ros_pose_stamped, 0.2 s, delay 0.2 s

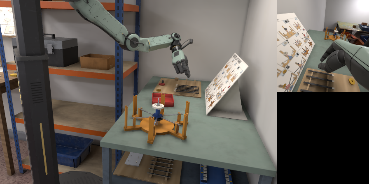R 723 -125 136, 29 -40 -87, -79 -62 2, 0, tips 19 42 149, 21 70 151, 8 52 89, -13 48 79. Base. Camera -207 -1142 470, 47 82 -32, 87 -49 3
pose: {position: {x: 0.7230, y: -0.1251, z: 0.1363}, orientation: {x: 0.870, y: -0.420, z: 0.227, w: 0.122}}
gripper: {position: 0.0002}
thumb: {thumb_x: 0.0192, thumb_y: 0.0420, thumb_z: 0.1489}
index: {index_x: 0.0213, index_y: 0.0702, index_z: 0.1507}
middle: {middle_x: 0.0081, middle_y: 0.0524, middle_z: 0.0891}
ring: {ring_x: -0.0133, ring_y: 0.0484, ring_z: 0.0794}
base: {forward: 0.0000, left: 0.0000, turn_left: 0.000}

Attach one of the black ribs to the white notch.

pose: {position: {x: 0.7225, y: -0.1249, z: 0.0945}, orientation: {x: 0.870, y: -0.420, z: 0.227, w: 0.122}}
gripper: {position: 0.0000}
thumb: {thumb_x: 0.0192, thumb_y: 0.0430, thumb_z: 0.1483}
index: {index_x: 0.0213, index_y: 0.0692, index_z: 0.1497}
middle: {middle_x: 0.0081, middle_y: 0.0521, middle_z: 0.0897}
ring: {ring_x: -0.0133, ring_y: 0.0484, ring_z: 0.0796}
base: {forward: 0.0003, left: 0.0000, turn_left: 0.000}
